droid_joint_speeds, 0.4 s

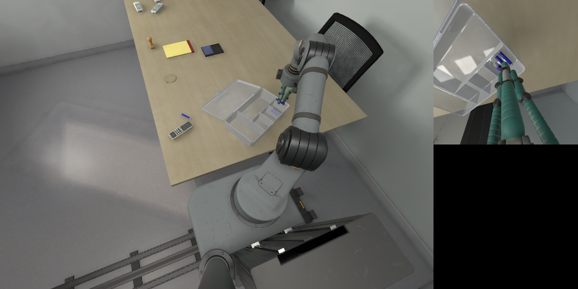R joints 64 -28 69 57 -17 64 -79, 522 -427 103, -1 1 -100, 43 -90 -1, 19. Torso joints 810. Base. Camera 1 146 875, 44 -16 -88, -35 -94 0

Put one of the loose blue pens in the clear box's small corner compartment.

[-0.04, 0.06, 0.07, -0.09, -0.01, 0.03, -0.03, 0.91, 0.000, 0.000, 0.000, 0.000]
